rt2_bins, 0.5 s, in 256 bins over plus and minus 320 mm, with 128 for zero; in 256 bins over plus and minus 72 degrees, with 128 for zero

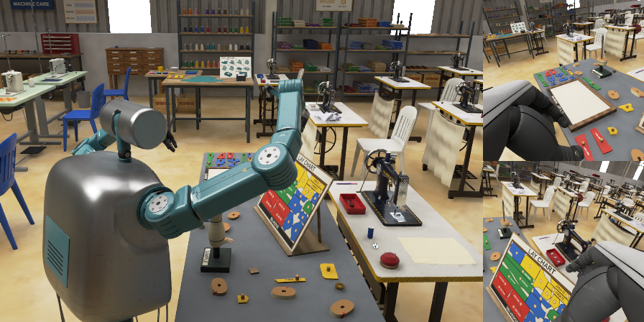R 591 -185 475, 3 47 -88, 100 -6 1, 70, tips 15 -11 123, 15 105 124, 6 43 74. L 455 320 329, 42 -38 -82, -70 -71 -4, 18, tips 15 -24 124, 15 -70 125, 7 -43 74. Base. Camera -439 -1110 854, 63 71 -33, 75 -66 1

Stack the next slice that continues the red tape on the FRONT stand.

0 129 96 95 128 128 128 70 128 128 128 128 128 128 128 128 128 128 128 128 128 128 128 208 128 128 128 128 128 128 128 128 128 128 128 128
